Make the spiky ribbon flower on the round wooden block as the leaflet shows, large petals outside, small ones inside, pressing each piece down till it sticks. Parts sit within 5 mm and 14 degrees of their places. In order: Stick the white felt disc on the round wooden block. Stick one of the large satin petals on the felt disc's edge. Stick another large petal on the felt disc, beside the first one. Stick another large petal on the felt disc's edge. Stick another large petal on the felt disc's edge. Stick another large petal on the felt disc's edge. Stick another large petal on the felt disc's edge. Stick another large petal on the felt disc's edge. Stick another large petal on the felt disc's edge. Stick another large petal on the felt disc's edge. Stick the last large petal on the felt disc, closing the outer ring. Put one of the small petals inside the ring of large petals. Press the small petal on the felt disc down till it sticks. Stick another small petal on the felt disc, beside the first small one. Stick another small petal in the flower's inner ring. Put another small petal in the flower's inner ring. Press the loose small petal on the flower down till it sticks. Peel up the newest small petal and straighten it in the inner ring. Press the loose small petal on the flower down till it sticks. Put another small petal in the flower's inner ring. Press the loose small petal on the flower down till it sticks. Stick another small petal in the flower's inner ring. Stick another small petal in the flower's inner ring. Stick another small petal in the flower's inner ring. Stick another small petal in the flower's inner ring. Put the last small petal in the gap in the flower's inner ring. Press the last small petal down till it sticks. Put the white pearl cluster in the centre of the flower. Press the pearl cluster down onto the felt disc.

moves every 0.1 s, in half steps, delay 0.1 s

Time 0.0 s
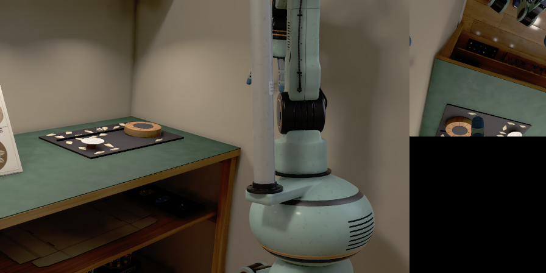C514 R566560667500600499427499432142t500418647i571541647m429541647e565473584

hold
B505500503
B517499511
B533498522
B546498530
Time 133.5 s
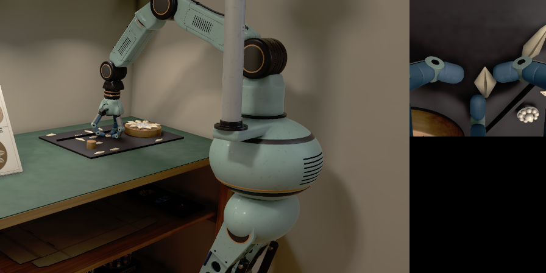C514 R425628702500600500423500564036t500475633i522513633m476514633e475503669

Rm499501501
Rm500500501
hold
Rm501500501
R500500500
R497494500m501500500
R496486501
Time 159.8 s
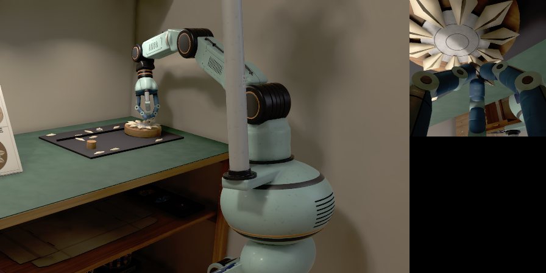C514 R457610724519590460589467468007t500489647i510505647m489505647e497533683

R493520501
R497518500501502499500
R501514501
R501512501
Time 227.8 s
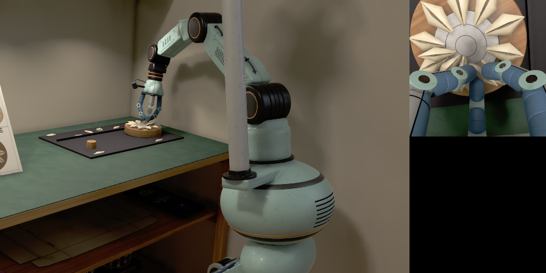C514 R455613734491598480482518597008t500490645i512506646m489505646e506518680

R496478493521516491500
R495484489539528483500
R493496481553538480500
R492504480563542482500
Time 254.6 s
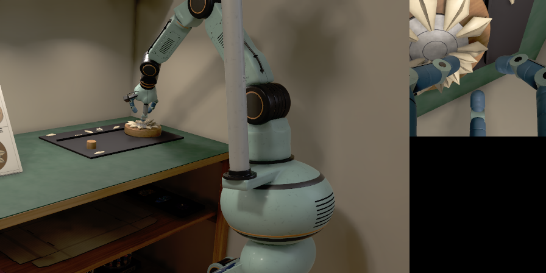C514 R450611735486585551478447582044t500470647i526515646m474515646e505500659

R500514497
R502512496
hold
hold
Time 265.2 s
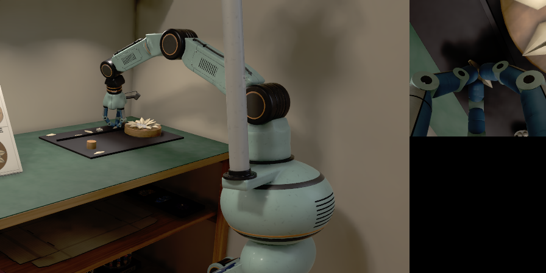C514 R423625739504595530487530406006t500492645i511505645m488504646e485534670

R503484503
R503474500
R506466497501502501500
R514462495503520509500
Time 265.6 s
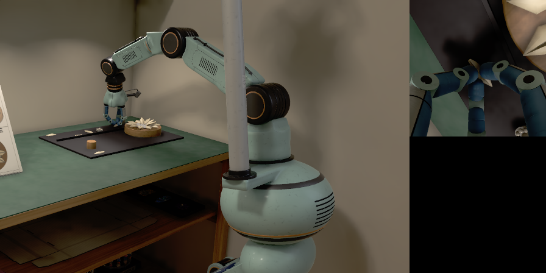C514 R424622739504595530487531406005t500492645i511505646m489504646e485532670

R526460489502542520500
R534462487504560530500
R540466484503570535500
R541472483502574537500
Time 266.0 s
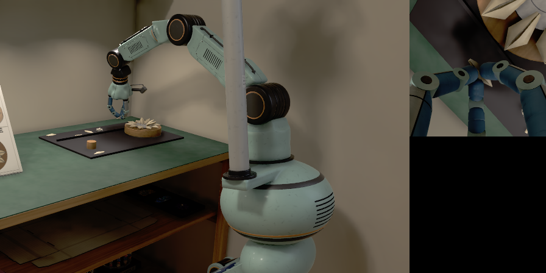C514 R430612737499594533451528418005t500492645i511505646m489504646e493516665

R543478484499576537500
R543486484498576538500
R541490483496576540500
R540492484495576541500
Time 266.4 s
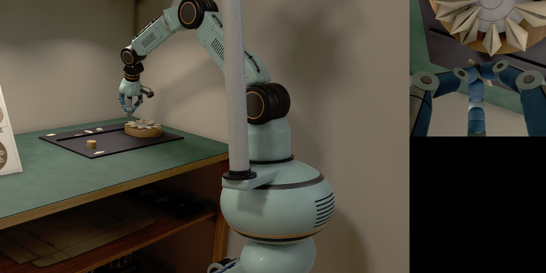C514 R439608733491593536409507459005t500492645i511505646m489504646e501504661

R537496487495574541500
R531502487492570538500
R524508488492560535500
R516510493494544525500
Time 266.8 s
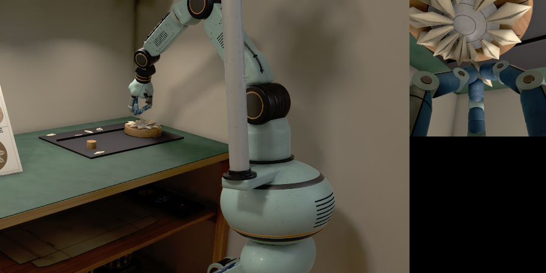C514 R446608730484591539403478512005t500492645i511505646m489504646e507498658

R509508497494530517500
R503506500497516508500
hold
hold
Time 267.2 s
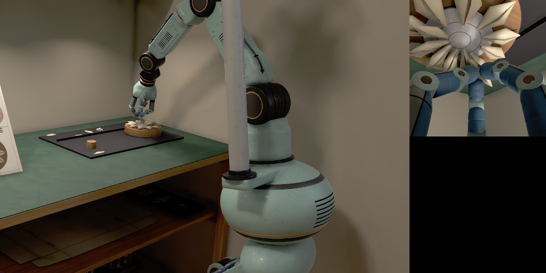C514 R448609730482590540411468531005t500492645i511505646m489504646e507498658

hold
R500508500501496499500
R499516499503494497500
R499520499
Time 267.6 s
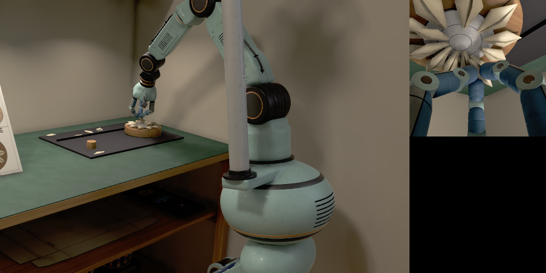C514 R448611730482590540409469529005t500492645i511505646m489504646e507498659

R500518500
R500514500
R500512500
R500510500
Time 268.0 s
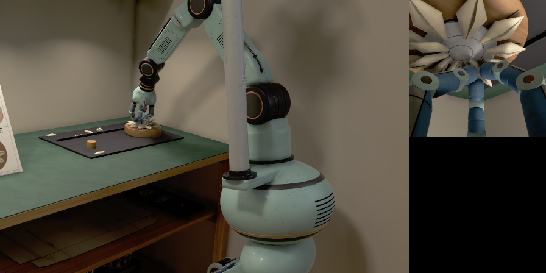C514 R448615729482590541409469528005t500492645i511505646m489504646e505500660

R500506500
R500504500
hold
hold
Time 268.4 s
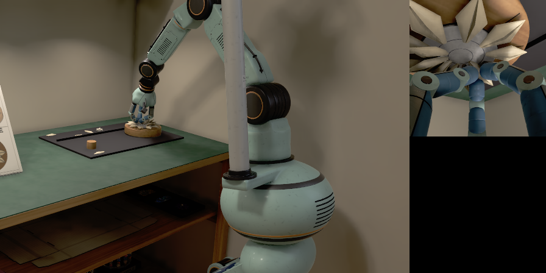C514 R448615730482590541409469528005t500492644i511505646m489505646e505500660

R500502500501500501500
R501504499504500504500t500498501i497499499m503499499
R501504499506500506500t500496502i499500500m501501500
R501504499507500507500t500493502i502502500m498502500
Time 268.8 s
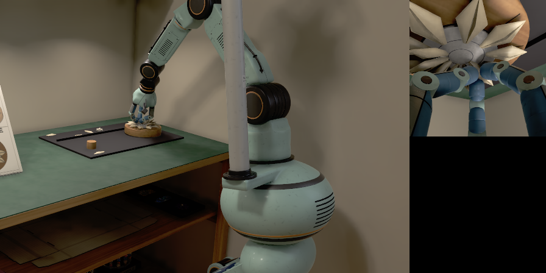C514 R448615729479588543410466527006t500492644i511506646m489505647e506499659

R500504500505500509500t500492502i502502500m498502500
R499502499505500509500t500489503i505504500m496504500
Rt500489503i504502500
Rt500490503i502501500m498502500
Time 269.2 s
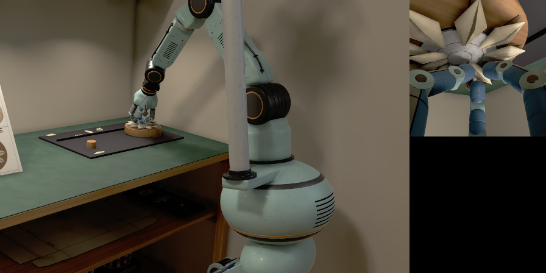C514 R448615729475585546412460526017t500484646i515508646m486508646e506499659

Rt500494502
Rt500493502i502501500m498501500
R500500500t500492502
R500496500m498501500
R501490499t500493502
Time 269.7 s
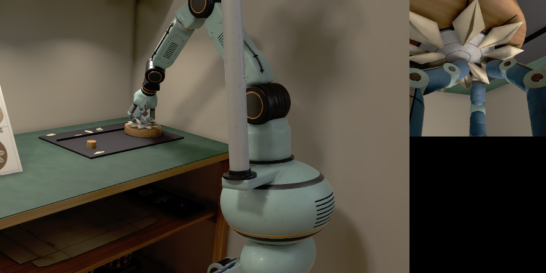C514 R447615729475585547412460526024t500479646i517509646m483510647e506498659

R504484499
R504474502t500501500
R506466503t500504499
R507466504t500505499
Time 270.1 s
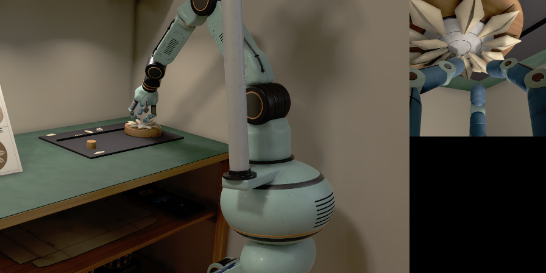C514 R448610729475585546412460526027t500476648i517510646m483510647e508497657

R507472504
R504482504
hold
hold
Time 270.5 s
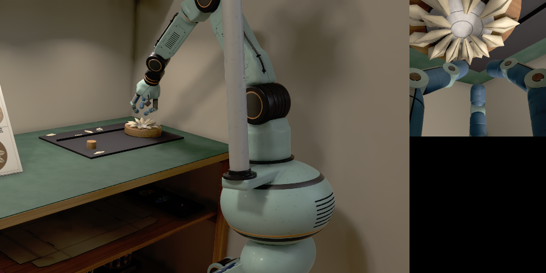C514 R449605730475585546412460526024t500480647i517510646m483510647e511494655

hold
R496500493502492493500t500504499i497498499m504498499
R493500481503484486500t500512495i486492493m514491493
R487502460503474477500t500505498i494497498m506496497
R480502436502468470500t500512494i486492492m514491491
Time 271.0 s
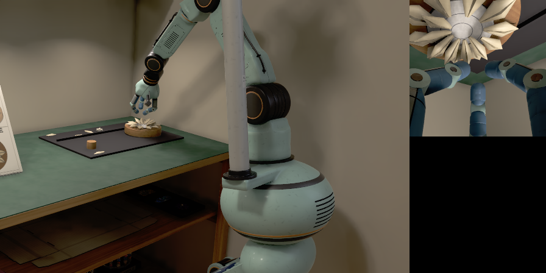C514 R448605727477586546408466518008t500487644i510505643m490506643e510493654

R472504413502462468500t500495503i506504504m494504504
R469504397501458466500
R466504392499456465500m492505505
R466506389498456466500
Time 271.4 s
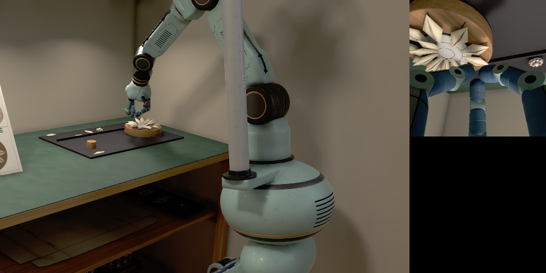C514 R443606707486590542401490488013t500484646i512507645m488507646e506492646

R465506390497458467500
R466506392495458469500
R466506389495458469500
R466506389492458469500
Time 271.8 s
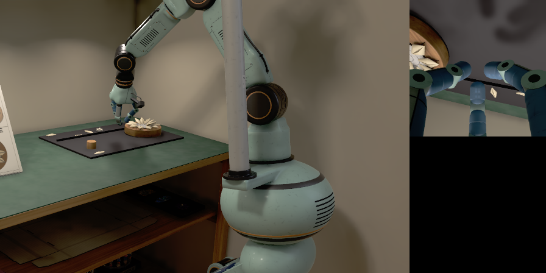C514 R436607683496593537411513457018t500483647i514508646m486508646e501493639

R466506392491456470500
R467506393489454469500
R470506402489454469500
R474504417488458473500
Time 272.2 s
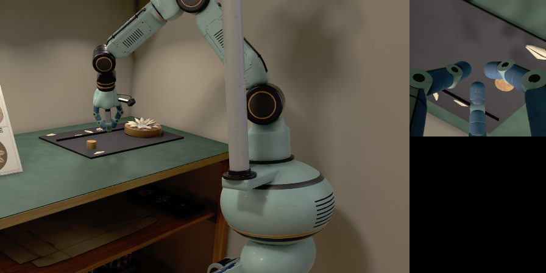C514 R429608659507595532435528429018t500483647i514508646m485508646e493497632

R482504446489468480500
R489502471492476486500
R495500489496486493500
hold
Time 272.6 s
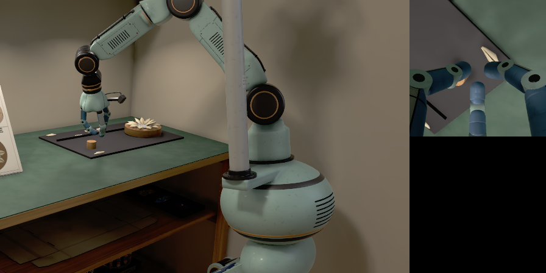C514 R425609649513595528458531415018t500483647i514508646m485508646e489500629

hold
hold
R503524503500500500500
R504550507500498500500
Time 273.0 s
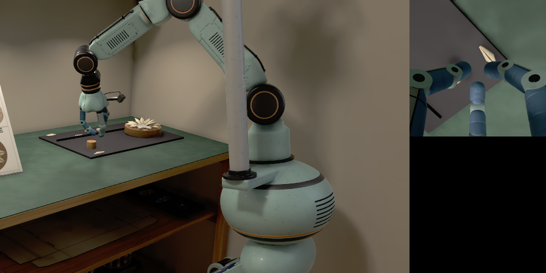C514 R425609649513595528458531415018t500483647i514508646m485508646e489500629

R503560509500496500500
R503554506
R501542504
R501528501
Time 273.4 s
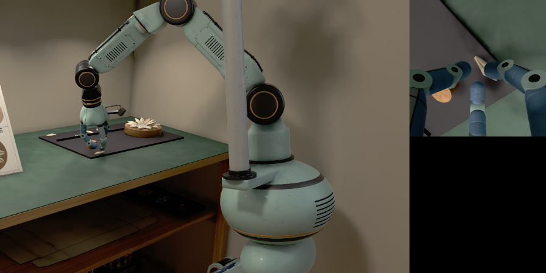C514 R426622650513595528460531414018t500483647i514508646m485508646e484506630

R500518500
R500512500
hold
R501508501
